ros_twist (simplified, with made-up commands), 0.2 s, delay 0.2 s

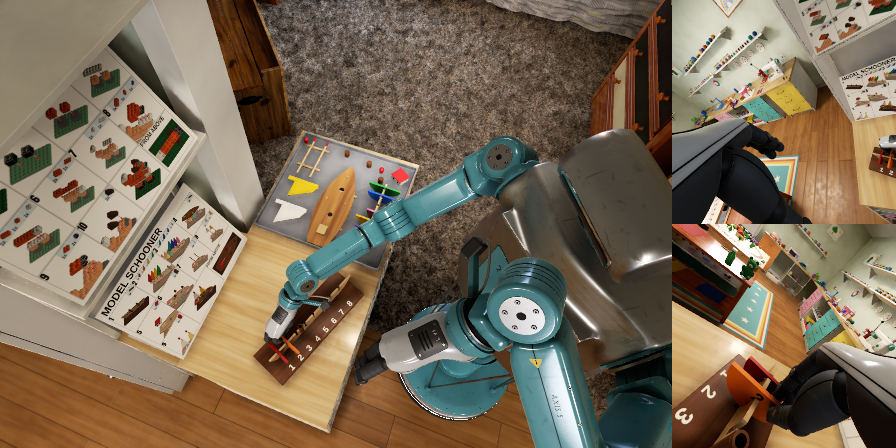R 627 -161 90, 9 6 -99, 86 50 10, 1, tips 15 39 124, 21 54 125, 4 55 125. L 448 71 670, 0 0 -100, -100 0 0, 96, tips 15 12 123, 21 -106 124, 4 -106 125. Base. Camera 568 146 1273, -15 -44 -88, -95 33 0

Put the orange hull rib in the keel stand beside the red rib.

right_twist: {linear: {x: -0.001, y: -0.001, z: -0.003}, angular: {x: 0.00, y: 0.00, z: 0.00}}
right_gripper: {position: 0.000}
right_thumb: {thumb_x: 0.000, thumb_y: 0.000, thumb_z: 0.000}
right_index: {index_x: 0.000, index_y: 0.000, index_z: 0.000}
right_middle: {middle_x: 0.000, middle_y: 0.000, middle_z: 0.000}
left_twist: {linear: {x: 0.000, y: 0.000, z: 0.000}, angular: {x: 0.00, y: 0.00, z: 0.00}}
left_gripper: {position: 0.096}
left_thumb: {thumb_x: 0.000, thumb_y: 0.000, thumb_z: 0.000}
left_index: {index_x: 0.000, index_y: 0.000, index_z: 0.000}
left_middle: {middle_x: 0.000, middle_y: 0.000, middle_z: 0.000}
cmd_vel: {linear: {x: 0.000, y: 0.000}, angular: {z: 0.00}}
